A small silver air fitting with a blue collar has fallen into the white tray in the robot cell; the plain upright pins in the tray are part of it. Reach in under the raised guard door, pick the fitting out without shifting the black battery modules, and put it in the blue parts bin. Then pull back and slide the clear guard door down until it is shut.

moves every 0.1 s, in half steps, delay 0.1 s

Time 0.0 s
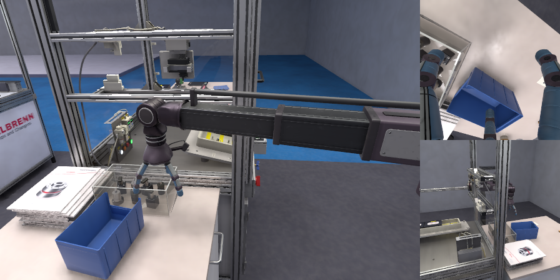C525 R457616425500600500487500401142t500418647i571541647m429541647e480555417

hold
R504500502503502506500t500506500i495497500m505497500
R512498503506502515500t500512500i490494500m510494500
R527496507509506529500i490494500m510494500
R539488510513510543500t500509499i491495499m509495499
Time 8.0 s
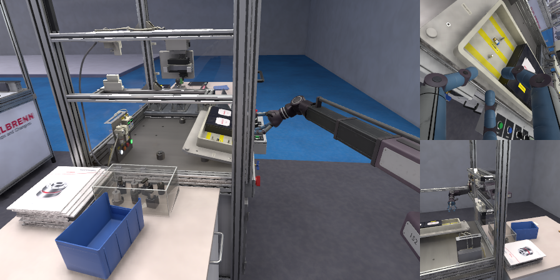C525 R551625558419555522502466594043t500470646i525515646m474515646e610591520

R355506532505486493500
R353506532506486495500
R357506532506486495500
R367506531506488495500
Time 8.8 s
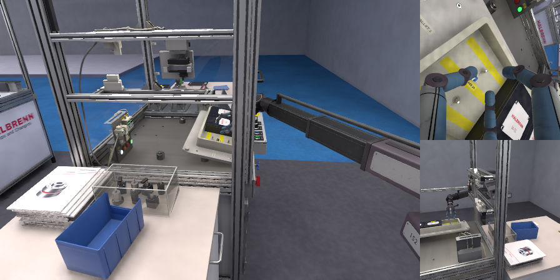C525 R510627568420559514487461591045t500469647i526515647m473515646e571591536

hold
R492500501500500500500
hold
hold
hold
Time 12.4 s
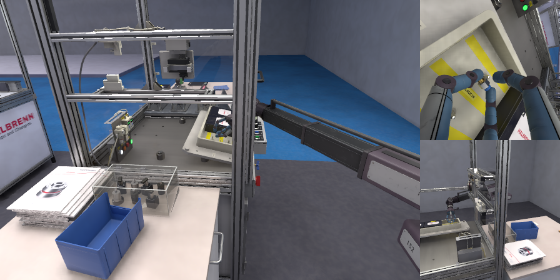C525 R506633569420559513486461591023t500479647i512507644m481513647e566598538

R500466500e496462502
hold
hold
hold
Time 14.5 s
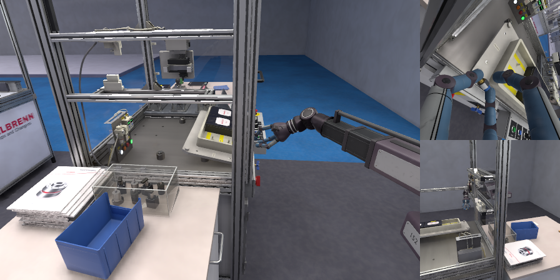C525 R552623512419552527505461592023t500480647i512507644m480512647e609591475

R541496357
R526496354496502502500m507492497
R504498353496496500500
R482502357494492501500
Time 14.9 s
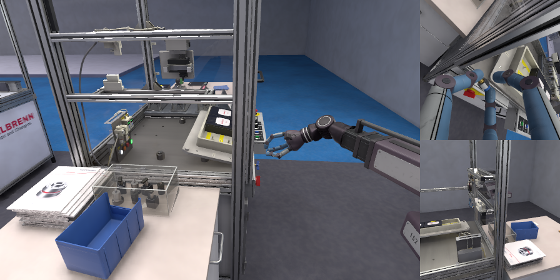C525 R559623490419551528508462592023t500480647i512507644m480512647e617591452

R449504369494486499500
R421508386494482497500
R395508407494480497500
R377508425496482496500
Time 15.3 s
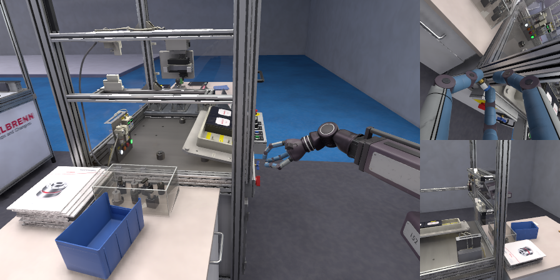C525 R551623469418553521501465594023t500479647i512506644m480512647e614591435

R366506438496484496500
R360504449496488496500
R356502455496490498500
R356502457496492498500
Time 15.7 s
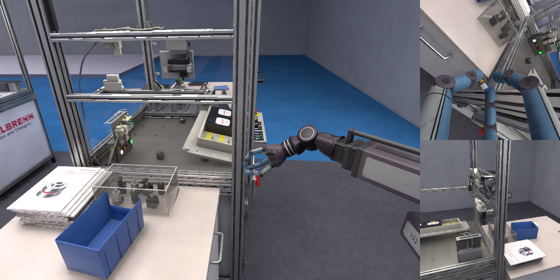C525 R530624459417555513493467594023t500479647i512506644m480512647e598591431

R356502457498494500500
R356500455498494500500
R356500453
R358498451498496500500
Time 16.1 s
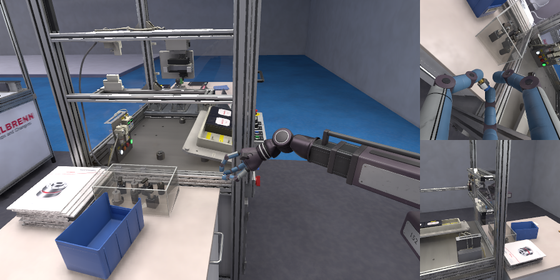C525 R507625452417555509490469594023t500479647i512506644m480512647e578591430

R359500447
R361498445498498502500
R363498441498498502500
R364498436
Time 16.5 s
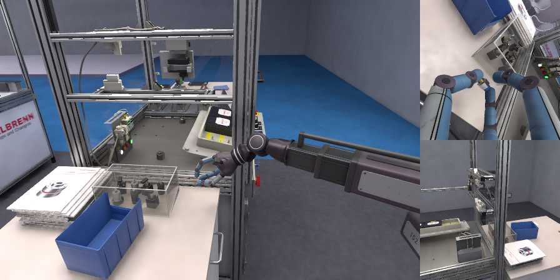C525 R485625444417555508489470595023t500479647i512506644m480512647e558591426

R366498432498498502500
R367500428
R369498424
R372498419498500502500
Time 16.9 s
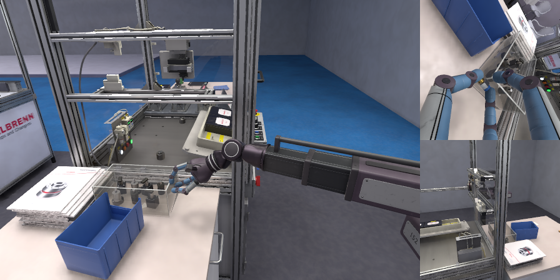C525 R463625434417555507488470595023t500479647i512506644m480512647e539591419

R374498415
R380498413
R390498417
R405498424498500500500
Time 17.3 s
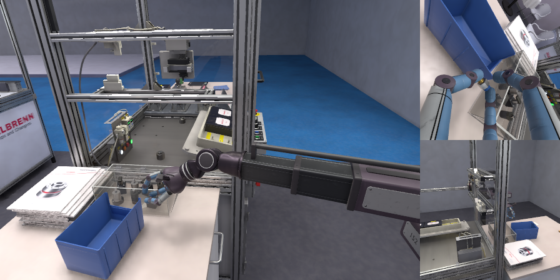C525 R443625421416555507488471595023t500479647i512506644m480512647e520591409

R425496438
R442498450
R462498468
R480498484500500502500
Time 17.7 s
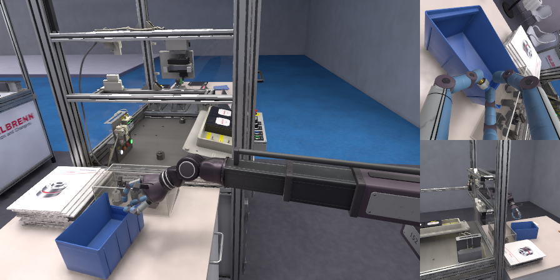C525 R431624411417555506489471595023t500479647i512506644m480512647e508591400

R493500493
hold
hold
hold
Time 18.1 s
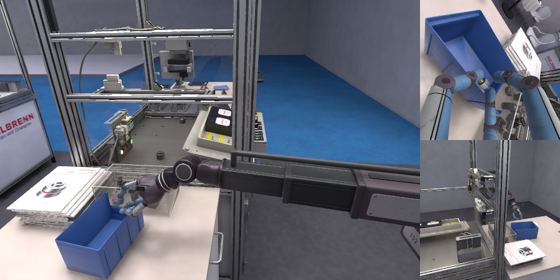C525 R430624409416554507489471595023t500479647i512506644m480512647e505591399

R488500501506494499500
R476500503514486498500
R458502505522476496500
R448504506528468495500
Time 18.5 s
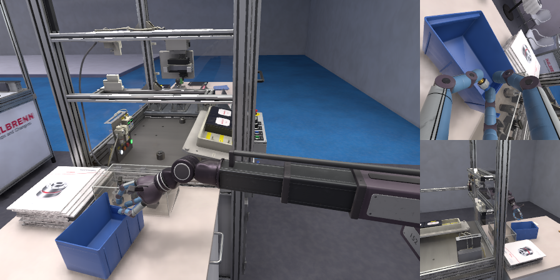C525 R428624410416554505485467593023t500479647i512506644m480512647e504591399

R442506506532464495500
R438508507534462496500
R438508507534460496500
R438508505534460496500
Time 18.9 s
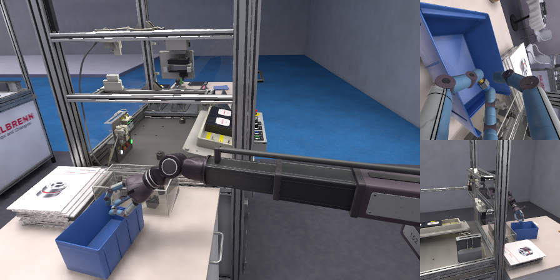C525 R419625410417556499467453582023t500479647i512506644m480512647e495591403

R438510505534460496500
R440510505534460496500
R440514505534460496500
R444518504534462494500
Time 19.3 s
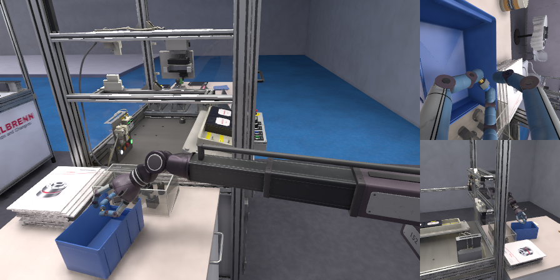C525 R409627411420559491450441563023t500479647i512506644m480512647e484591408

R448528500533464488500
R455538497530468481500
R469550495527474469500
R483560496522482461500
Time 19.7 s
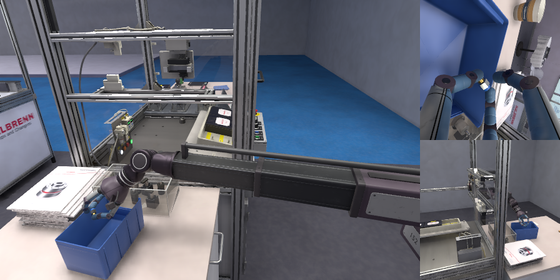C525 R401632411426566487435435540023t500479647i512506644m480512647e472591411

R496564498517488454500
R502564502515492452500
R505558506513496450500
R505550508511498453500
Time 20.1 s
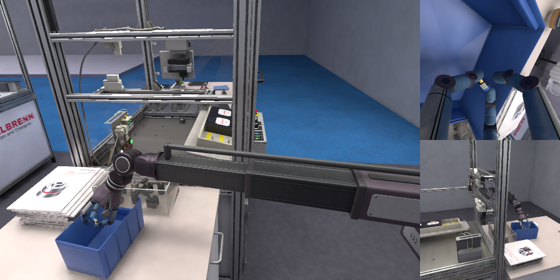C525 R401642411445583490419449529023t500479647i512506644m480512647e460591410

R503540506509500457500
R503530506508500463500
R502522504507500469500
R502514502504500477500
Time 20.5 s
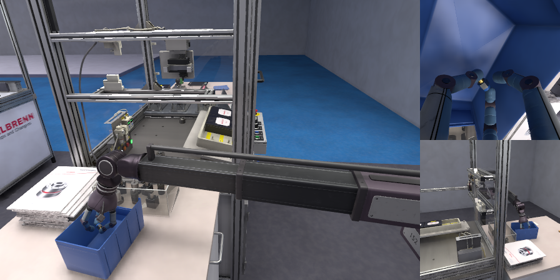C525 R402649412465593494409468527023t500479647i512506644m480512647e449591409

R500508500502500486500
hold
R500500500
hold
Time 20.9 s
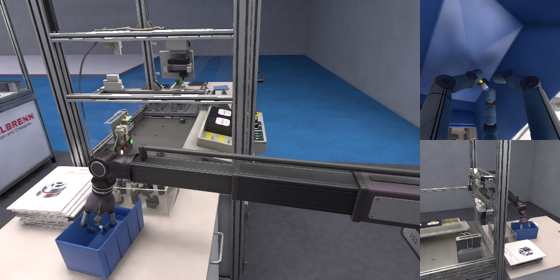C525 R402650412472596495407475526023t500479647i512506644m480512647e444591409

Rt500505499m508492496
hold
R500506500
R500518500e500518500
R500536500e500536500
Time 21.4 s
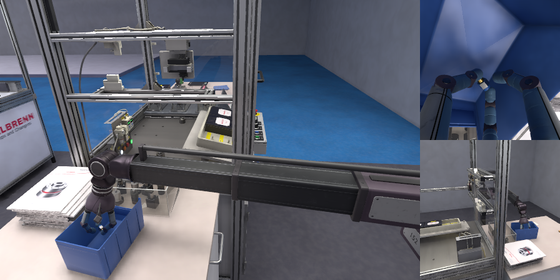C525 R402650412473596495407475526023t500478648i512506644m481512647e443591409

R500552500e498550500
R500558500e500558500
R500550500e500550500
Rt500506497m506493497
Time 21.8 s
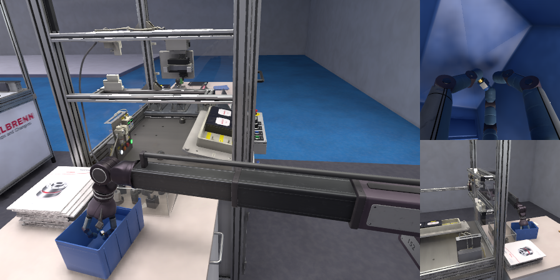C525 R402657412473596495407475526023t500478648i512506644m481512647e443598409

hold
hold
hold
Rt500505499m504494498
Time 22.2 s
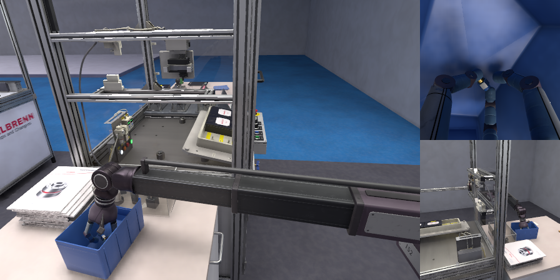C525 R402660412473596495407475526023t500479647i512506644m481512647e444601409

Rt500502499m501498499
Rt500499500m499500500
Rt500499500i501501500m499501500
Rt500498500i502501500m499501500
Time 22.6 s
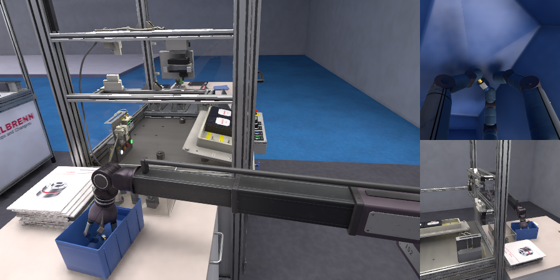C525 R402660412473596495407475526025t500477647i512506644m479513647e443601409

Rt500498500i503502500m498501500
Rt500494500i508504501m495502500
Rt500493499i511506501m494503499
Rt500495499i510506501m496502499
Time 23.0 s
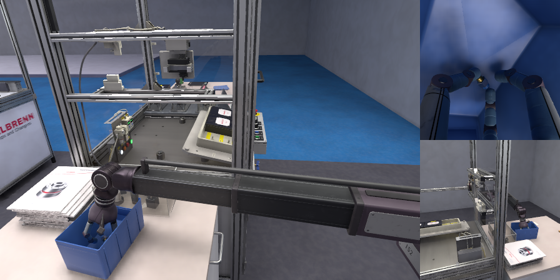C525 R402660412473596495407475526033t500473647i517509645m477514647e443601409

Ri507505501
hold
Rm500499500
Ri501501501
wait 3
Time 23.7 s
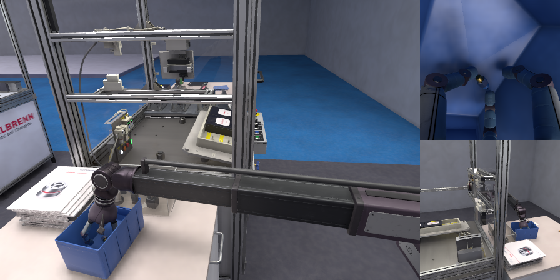C525 R402660412473596495407475526045t500470646i526515647m474515646e443601409

R500494500e500494500
R500484500e500484500
R500472500e500472500
R500460500e500462500
R500450500e500452500
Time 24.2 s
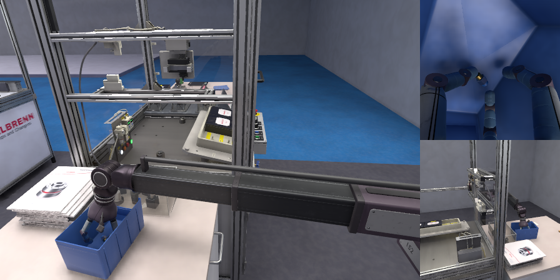C525 R402658412473596495407475526045t500470646i526515647m474515646e444600409

R500442500e502444502
R500432500e504440502
R500426502e506438501
R500426502e506438501
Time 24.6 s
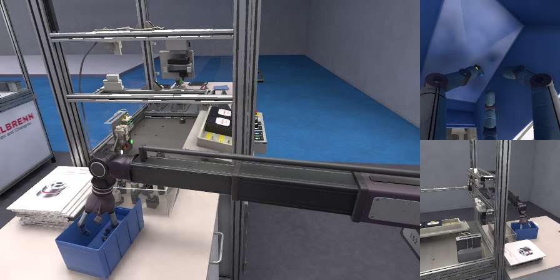C525 R402649412472596495407474526045t500470646i526515647m474515646e444591409

R500426500e504438502
R500428500e502438500
R500426500e502438500
R500426500e502438500
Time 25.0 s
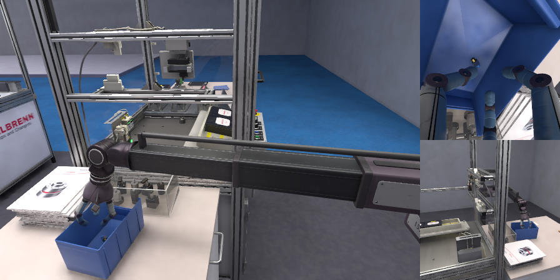C525 R402639412471596495407474526045t500470646i526515647m474515646e444581409

R500426500e502438500
R500426500e502438500
R500426500e500438500
R500426500e502438500
